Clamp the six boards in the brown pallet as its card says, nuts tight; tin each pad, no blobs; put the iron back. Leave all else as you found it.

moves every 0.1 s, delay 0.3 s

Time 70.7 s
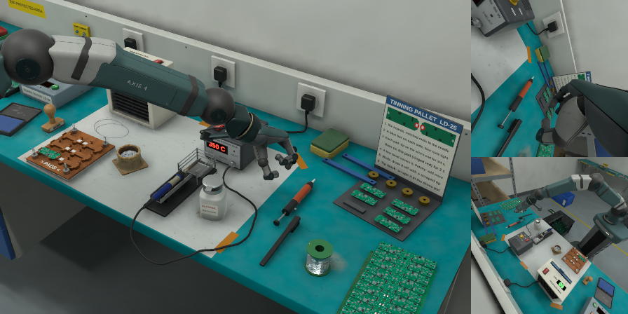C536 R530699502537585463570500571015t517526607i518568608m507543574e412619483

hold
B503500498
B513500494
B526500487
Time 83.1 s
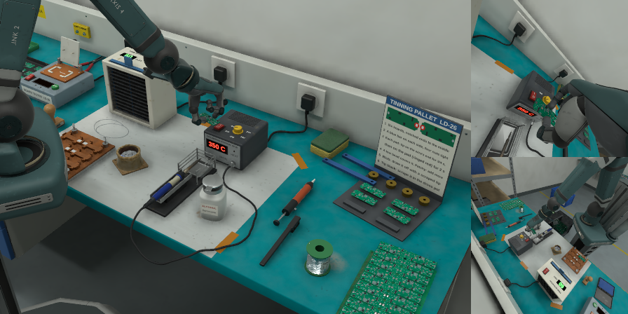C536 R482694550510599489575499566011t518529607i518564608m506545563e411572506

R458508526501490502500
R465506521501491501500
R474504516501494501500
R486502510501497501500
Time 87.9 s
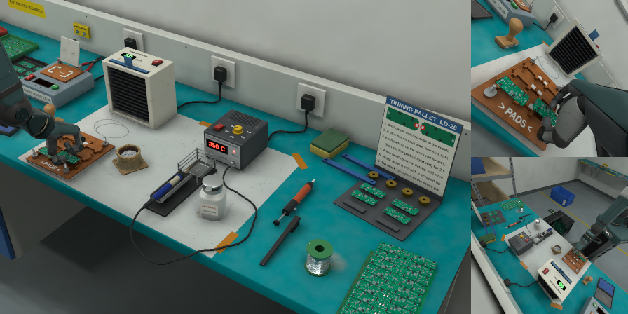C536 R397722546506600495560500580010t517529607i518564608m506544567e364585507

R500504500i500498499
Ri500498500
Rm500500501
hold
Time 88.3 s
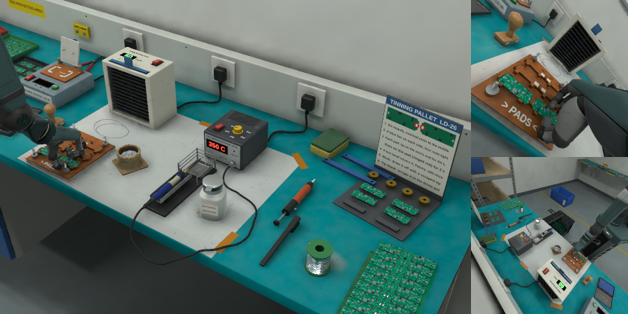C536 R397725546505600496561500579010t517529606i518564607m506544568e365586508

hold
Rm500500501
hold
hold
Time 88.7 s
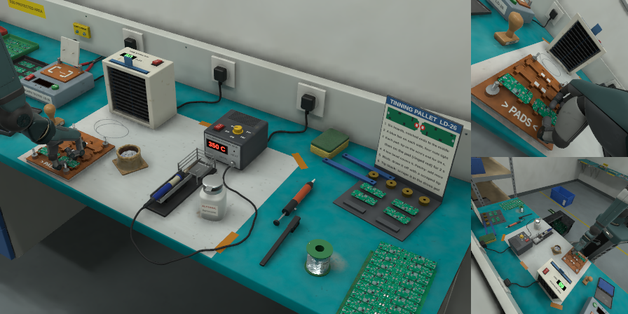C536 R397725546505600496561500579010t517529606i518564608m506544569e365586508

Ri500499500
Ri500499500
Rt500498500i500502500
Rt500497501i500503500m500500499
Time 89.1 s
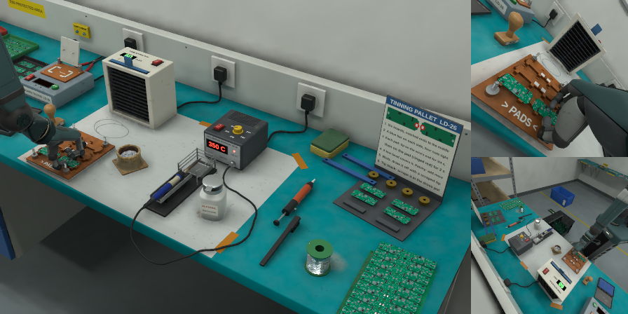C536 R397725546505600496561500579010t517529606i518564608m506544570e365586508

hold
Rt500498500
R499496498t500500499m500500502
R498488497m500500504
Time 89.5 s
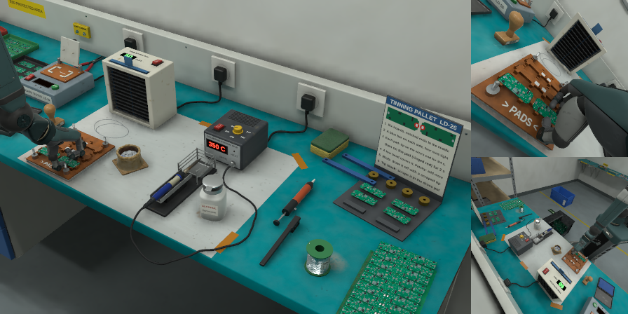C536 R397725546505600496561500579014t517527607i518566608m506544569e366587509

R495480492500501500500t500501500m500500504
R491475484m500500503
R494471483500502500500t500500501m500500502
R503468488500503500500i500501500
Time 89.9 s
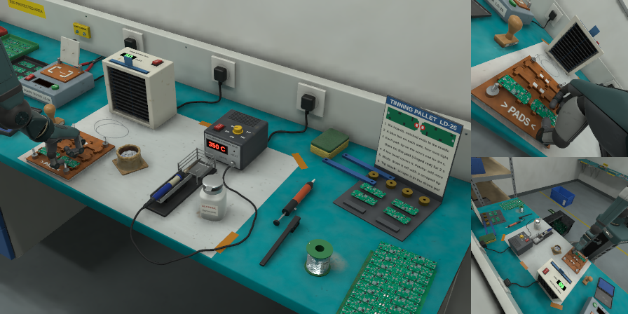C536 R396721545505600496562500579014t517527606i518567608m506544572e362583505

R515470486499505500500
R527476476498507499500
R533484467498509497500
R534492462498509496500
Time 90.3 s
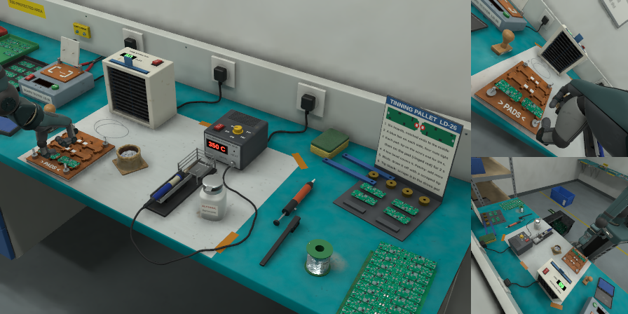C536 R397708538505600495565500576014t517527607i518568608m506543574e353574492

R532497460497509496500
R529498460497508496500
R530498463497507496500
R536499468497506496500
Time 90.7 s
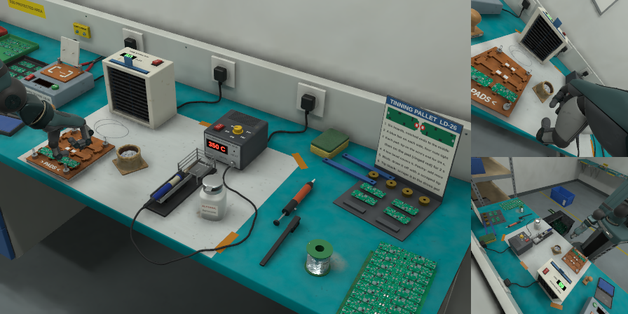C536 R410703524509599492575499566014t517527607i518568608m506544574e353572484

R542499473496506497500
R546499475496505497500
R548499476496504497500
R549499477496503496500
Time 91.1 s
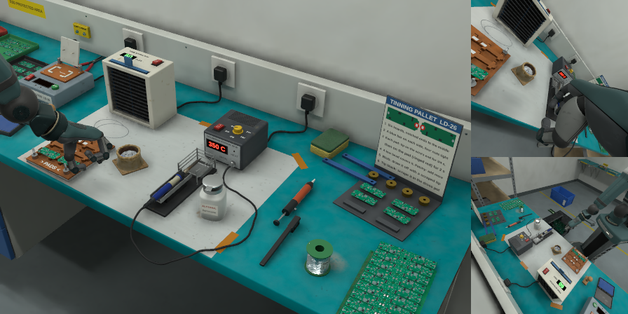C536 R425702510513598486581498559014t517527607i518568608m506544574e358573481

R548499477496503496500
R548499477496502497500
R548498477496502497500
R548498478496501497500
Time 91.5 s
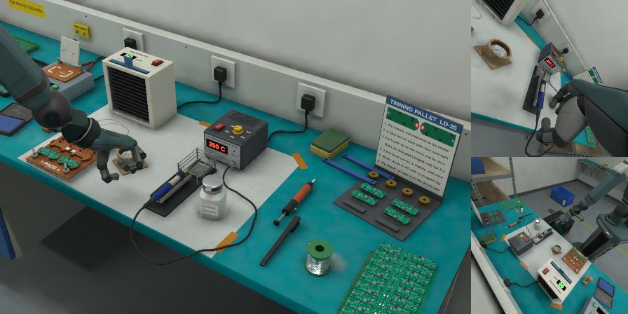C536 R446701501516597480584497555014t517527607i518568608m506544574e368577479

R547498478496501497500
R547499478496501497500
R547499478496500497500
R547498479496500497500
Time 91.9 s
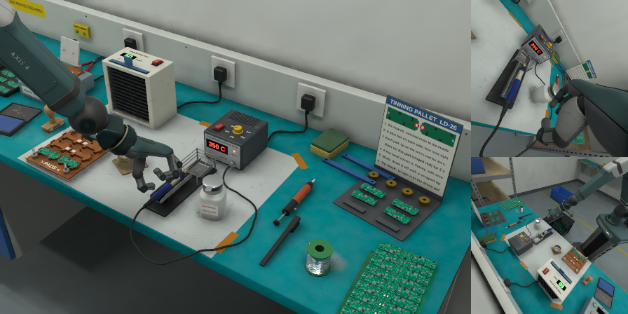C536 R467700492519595474585498553014t517527607i518568608m506544574e378583477

R547498479496500497500
R546498479495499497500
R547499479495499497500
R547499479496499498500
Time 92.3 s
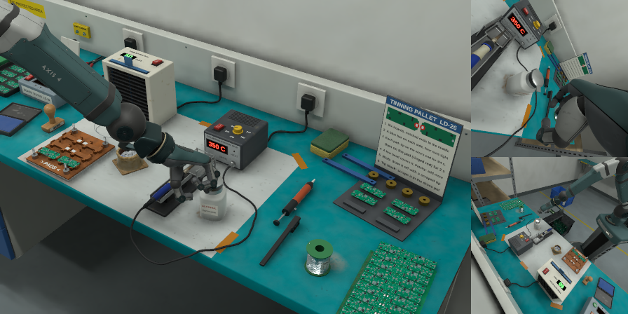C536 R488700482522592468585498553014t517527607i518568608m506544574e388592474

R546499480496499498500
R545498480495498497500
R538498483496498497500
R528499488497499498500
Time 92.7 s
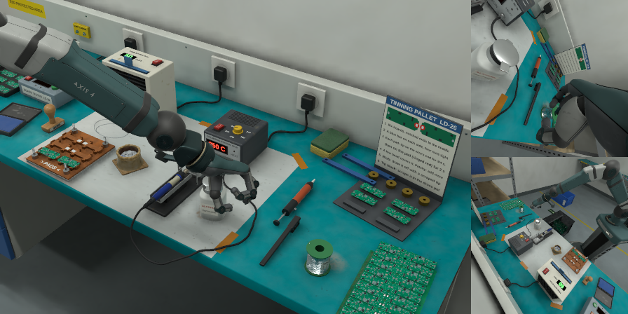C536 R509699473525589462584500554014t517527607i518568608m506544574e399604471

R517499493
R507500497
hold
R500500500
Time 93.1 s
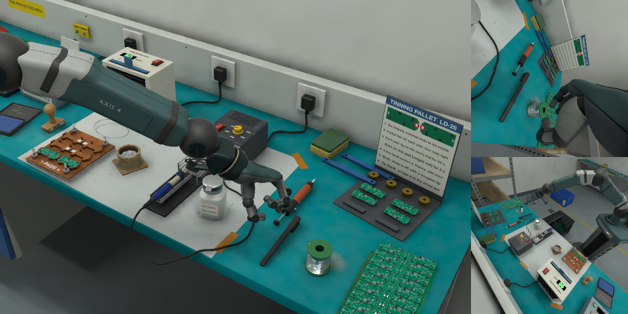C536 R522699467527587459583500556014t517527607i518568608m506544574e405614469

hold
B502500500
B509500502
B521500504
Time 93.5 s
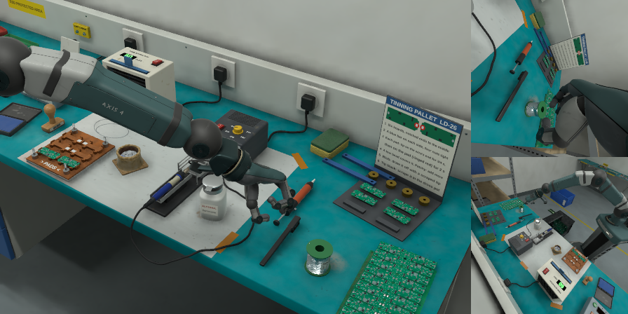C536 R522699467527587459583500555014t517527607i518568608m506544574e405615469

B534500506
B545500509
B554501511
B559501512
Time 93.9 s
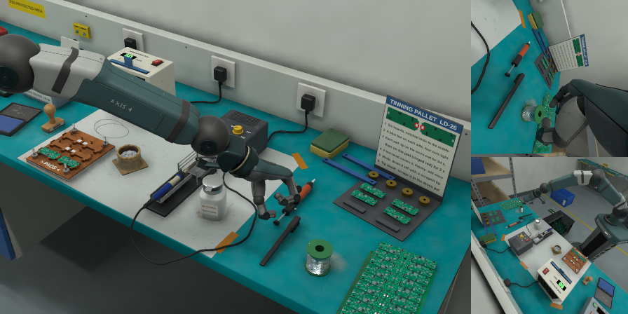C536 R530698472528587459583500556014t517527607i518568608m506544574e413615474

B562501510
B562501510
B558501510
B552500508
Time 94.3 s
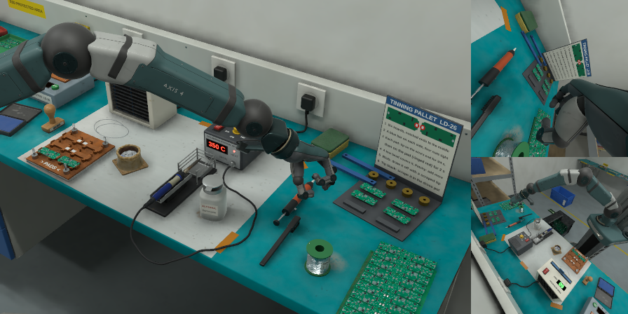C536 R552699490529587460581500559014t517527607i518568608m506544574e435615487

B544500506
B533500506
B520500505
hold
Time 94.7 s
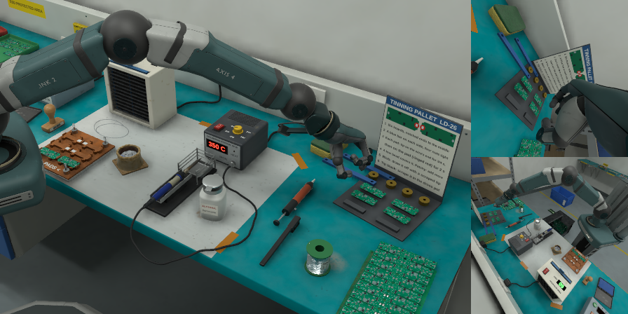C536 R573699506530587461579500561014t517527607i518568608m506544574e456615500

hold
B500500500
R500502501
R502510502
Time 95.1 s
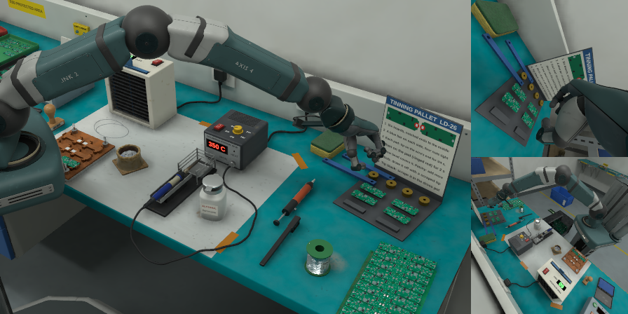C536 R577699510531587461579500562014t517527607i518568608m506544574e460615503

R502514502
R502515502
R502516503
R502515503500499500500
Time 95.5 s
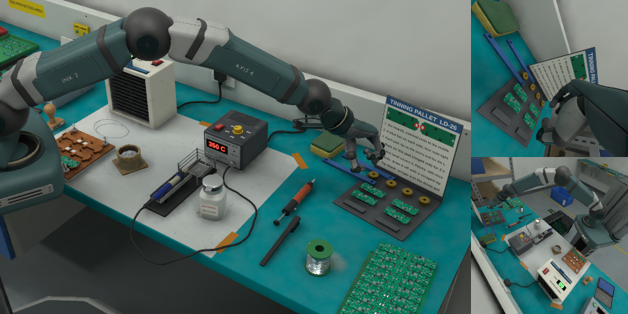C536 R578702511531587461579500562014t517527607i518568608m506544574e461617504

R502516503
R502516503
R502516503
R502515503
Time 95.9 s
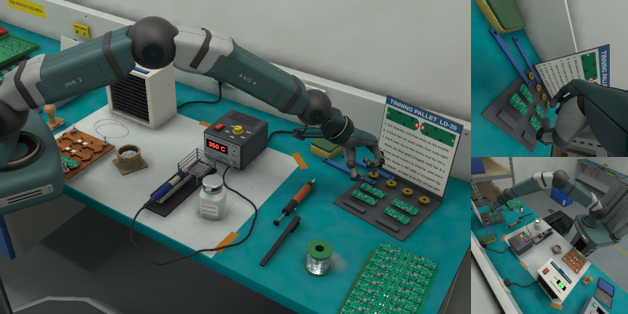C536 R579709512531587461578500562014t517527607i518568608m506544574e463622504

R502516502
R502515502500499499500
R501512502
R501505502
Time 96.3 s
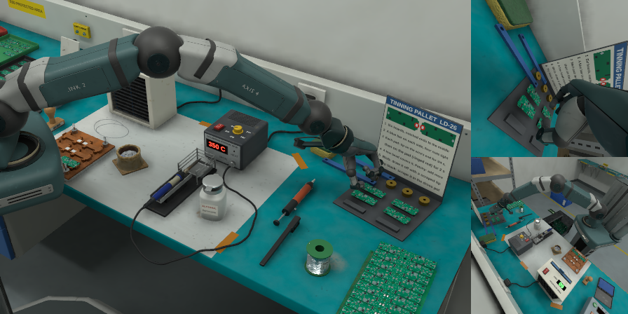C536 R580716513531587461578500563014t517527607i518568608m506544574e465627505

R500502501
hold
hold
R499510501500500501500
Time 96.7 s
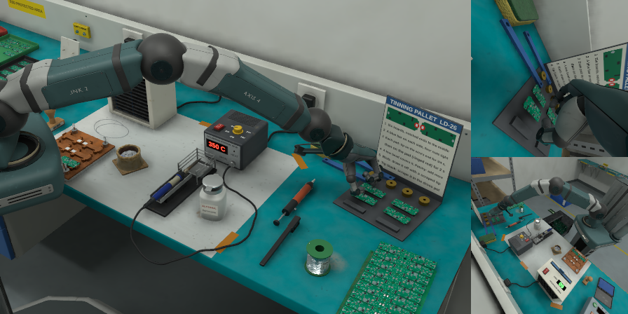C536 R580719514532587461578500563014t517527607i518568608m506544574e466629505

R499519503
R499519503
R499513501
R500505500
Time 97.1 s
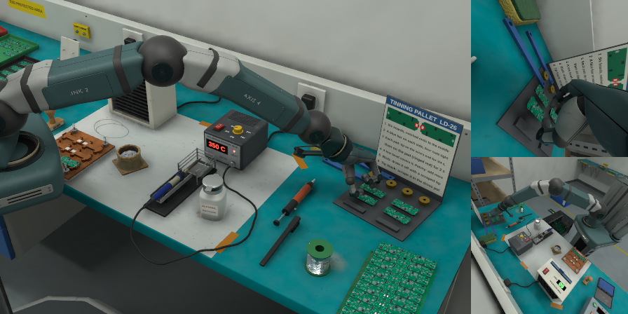C536 R580723514531587462578500563014t517527607i518568608m506544574e467632506

hold
hold
Rt500505500i500495500
hold
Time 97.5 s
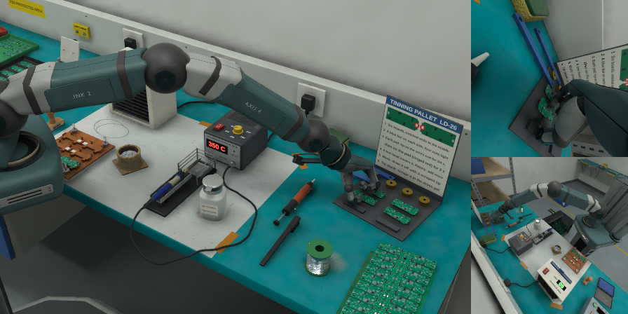C536 R580727514531587462577500563014t517527607i518568608m506544574e467635506

Ri500495500
Rt501500500i500499500
Rt500500499i500498499m500500499
Rt500501498i500497498m500500497
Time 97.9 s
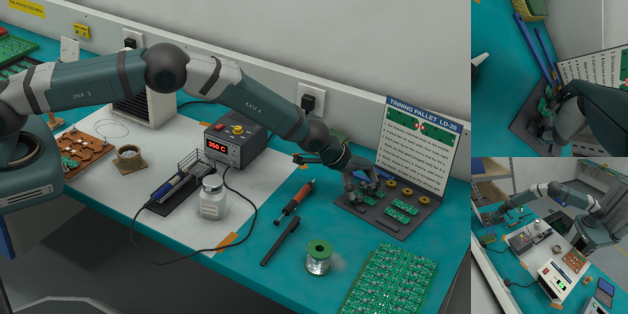C536 R580727514531587462577500563010t517530607i517565608m506544574e467634506

Rt500502498i501496498
Rm500500497
Rm500500497
Rt500502499m500500497
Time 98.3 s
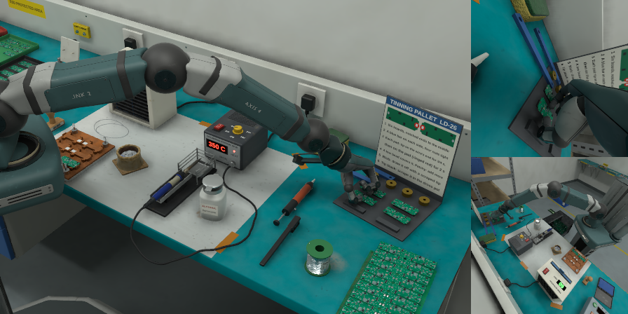C536 R580727514531587462577500563010t517529606i518564608m506544572e467634506

Rm500500497
Rm500500497
R500500500502502501500t500504498i501495498m500500497
R500500500504505502500t500505498i501494498m500500497
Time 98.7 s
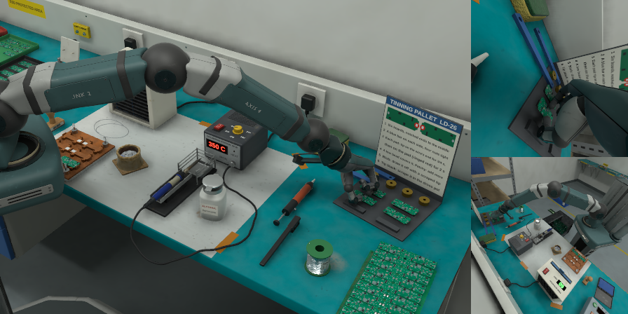C536 R580727514531587462577500563010t517529606i518564608m506544568e467634506

R500500500506506503500
R500500500506507504500m500501498
R500500500507508504500
R500501499507508504500m500501498
